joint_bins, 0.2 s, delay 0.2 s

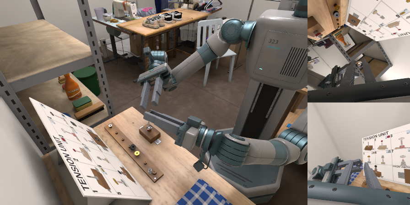R joints 24 38 6 125 -121 60 29, 672 -308 222, 87 48 -14, 36 -79 -50, 37. L joints 50 -11 -27 71 -94 54 98, 701 -281 204, 11 -99 5, 89 12 44, 23. Torso joints 635. Base. Camera 1024 -2 600, -60 -49 -63, -60 80 -4

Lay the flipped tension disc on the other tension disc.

130 126 125 125 126 128 127 74 128 128 128 128 128 128 128 29 128 128 128 128
